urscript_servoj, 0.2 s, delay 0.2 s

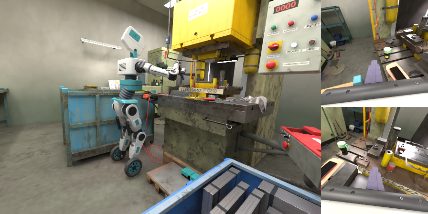R joints 58 58 -35 108 -121 71 23, 623 -292 991, 79 20 -59, 25 -97 1, 0. L joints 104 64 -84 123 57 -64 -122, 581 225 1046, 85 -15 -50, -17 -99 0, 0. Torso joints 373. Base. Camera -736 -1403 890, 66 74 -16, 75 -66 4
servoj([1.0187, 1.0055, -0.6148, 1.8886, -2.1072, 1.2309, 0.4046]) # right
rq_move(255) # right
servoj([1.8097, 1.1104, -1.4745, 2.1421, 0.9862, -1.1218, -2.1345]) # left
rq_move(255) # left
set_torso([0.373])
set_base([0.000, 0.000, 0.0000])

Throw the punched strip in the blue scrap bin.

servoj([1.0226, 1.0023, -0.6163, 1.8894, -2.1105, 1.2351, 0.4071]) # right
servoj([1.8100, 1.1160, -1.4731, 2.1487, 0.9856, -1.1215, -2.1330]) # left
rq_move(254) # left
set_base([0.026, -0.001, -0.0884])
